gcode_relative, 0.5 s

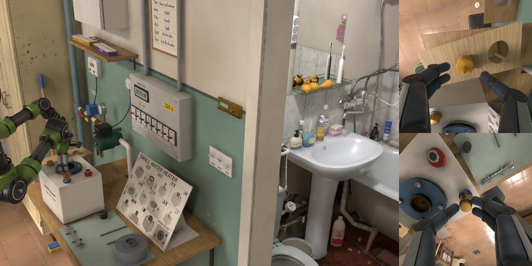R 484 6 269, 0 -1 -100, -63 -78 1, 22, tips 0 -20 145, 12 19 147, -12 19 147. L 649 322 227, 0 0 -100, 92 -40 0, 56, tips 0 37 145, 12 -36 147, -12 -36 146. Base. Camera -408 -1610 1207, 68 62 -40, 67 -74 1

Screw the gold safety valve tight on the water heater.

T1 G91 G1 X-0.8 Y0.7 Z-0.6 A0.1 B0.2 C49.1 S13.9
T1 M100 (thumb) 0.0 3.4 0.5
T1 M100 (index) 0.0 -6.4 0.0
T1 M100 (middle) 0.0 -4.8 0.0
T2 G91 G1 X0.3 Y-0.1 Z-0.2 A0.0 B0.0 C0.0 S56.2
